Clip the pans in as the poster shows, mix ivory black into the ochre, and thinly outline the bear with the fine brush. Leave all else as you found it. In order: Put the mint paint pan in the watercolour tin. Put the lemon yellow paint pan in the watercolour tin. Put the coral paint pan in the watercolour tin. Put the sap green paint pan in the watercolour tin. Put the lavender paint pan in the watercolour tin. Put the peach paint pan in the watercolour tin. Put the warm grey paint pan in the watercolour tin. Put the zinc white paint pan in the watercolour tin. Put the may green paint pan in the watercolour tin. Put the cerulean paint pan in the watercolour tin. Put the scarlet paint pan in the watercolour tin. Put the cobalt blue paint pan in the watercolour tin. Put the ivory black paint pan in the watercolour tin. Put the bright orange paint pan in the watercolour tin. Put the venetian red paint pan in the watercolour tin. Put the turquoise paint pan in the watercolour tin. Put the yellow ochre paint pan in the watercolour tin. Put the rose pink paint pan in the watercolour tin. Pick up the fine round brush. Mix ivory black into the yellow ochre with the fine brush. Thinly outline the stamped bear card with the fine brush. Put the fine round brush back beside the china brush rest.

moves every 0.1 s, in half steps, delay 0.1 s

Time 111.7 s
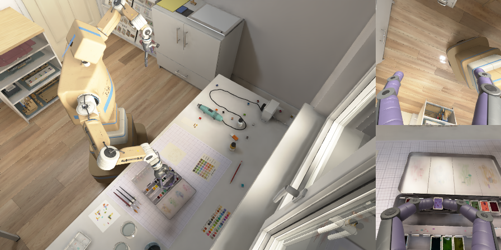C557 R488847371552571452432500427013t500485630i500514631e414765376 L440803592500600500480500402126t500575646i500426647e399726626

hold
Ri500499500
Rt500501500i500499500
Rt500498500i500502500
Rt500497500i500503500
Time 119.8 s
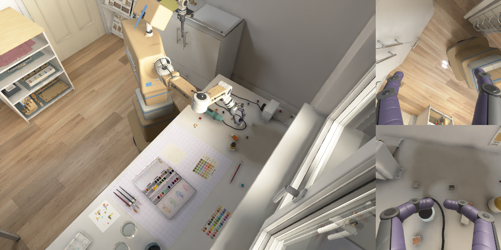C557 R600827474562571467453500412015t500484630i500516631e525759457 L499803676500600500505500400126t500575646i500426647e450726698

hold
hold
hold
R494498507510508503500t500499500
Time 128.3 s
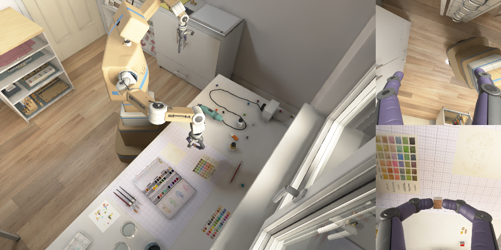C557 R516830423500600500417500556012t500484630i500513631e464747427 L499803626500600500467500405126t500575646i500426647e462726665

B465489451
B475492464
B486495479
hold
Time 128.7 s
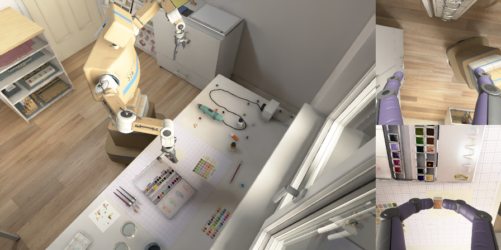C557 R481830405500600500426500568012t500484630i500513631e431747416 L494803608500600500454500411126t500575646i500426647e464726651

hold
hold
hold
hold
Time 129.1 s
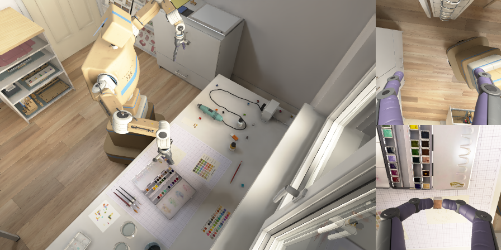C557 R478830403500600500427500569012t500484630i500513631e428747416 L494804606500600500453500412126t500575646i500426647e464726650

hold
hold
R497500499500488500500
R495504493500474500500
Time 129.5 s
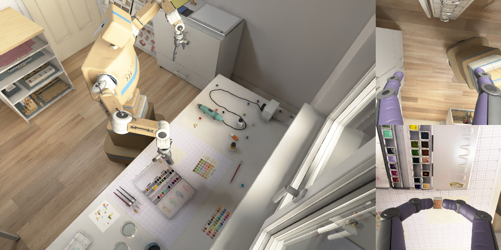C557 R478830403500600500427500569012t500484630i500513631e428747415 L494803606500600500453500412126t500575646i500426647e464726650

R494506490500466500500
R496506489500462500500
R496506489499462498500
R495506487499462498500
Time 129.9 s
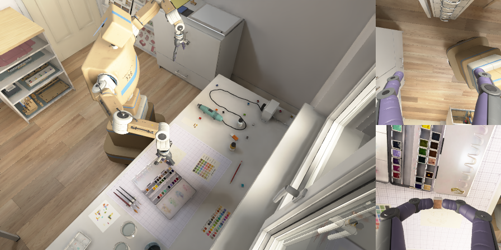C557 R478832401500600501414499552012t500484630i500513631e428748416 L494803606500600500453500412126t500575646i500426647e464726650

R493506488499462498500
R496508489500460500500
R496508489498460501500
R497506488497462499500
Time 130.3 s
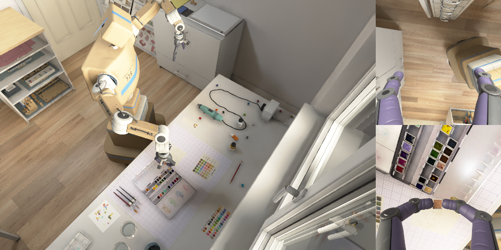C557 R477834398500600501403500526012t500484630i500513631e428748415 L494803606500600500453500412126t500575646i500426647e464726650

R496506489499462498500
R493506488500462500500
R493506488500462500500
R496506489499460498500e508516503
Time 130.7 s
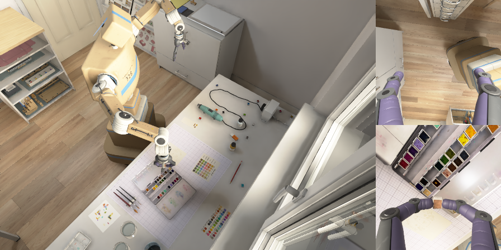C557 R477836396500600500400500499012t500484630i500513631e429749416 L494803606500600500453500412126t500575646i500426647e464726650

R496508489499462498500e508518503
R496510489500462500500e512516504
R496508489500462500500e513512506
R496508491500462500500e514514507
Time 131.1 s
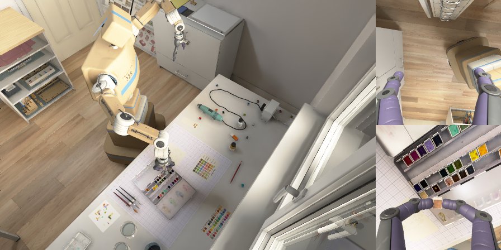C557 R476838393500600500404500471012t500484630i500513631e429751416 L494803606500600500453500412126t500575646i500426647e464726650

R494508490497460499500e510512504
R494510490497460499500e510514504 Le503500497
R494510491499462498500e508514503
R494514491500464500500e511520506
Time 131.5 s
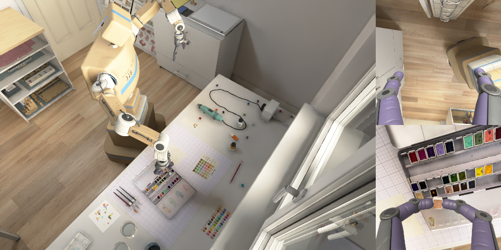C557 R476840390500600500416500446012t500484630i500513631e430753416 L494803606500600500453500412126t500575646i500426647e464725650

R498508494500468500500e514512507
R497514497500474500500
R498504501499484498500
hold
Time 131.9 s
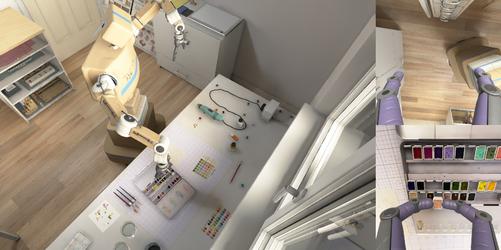C557 R476844388500600500432500427012t500484630i500513631e431756416 L494803606500600500453500412126t500575646i500426647e464726650

hold
hold
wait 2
R494496502
hold
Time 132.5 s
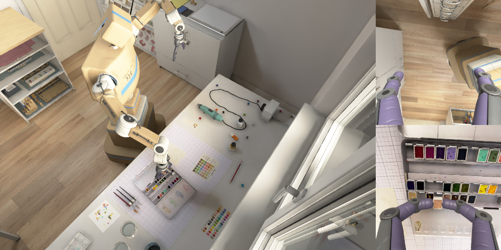C557 R475844388500600500433500426012t500484630i500513631e431756416 L494803606500600500453500412126t500575646i500426647e464726650

hold
hold
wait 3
R499504503500502500500
R499512503
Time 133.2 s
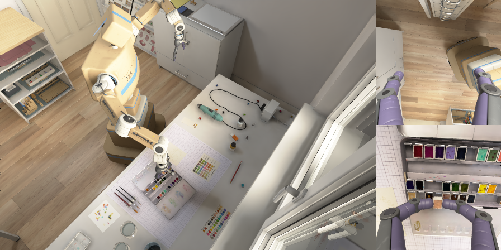C557 R475845388500600500432500426012t500484630i500513631e431756416 L494803606500600500453500412126t500575646i500426647e464726650

R499514503
R497508503
R497502503
hold
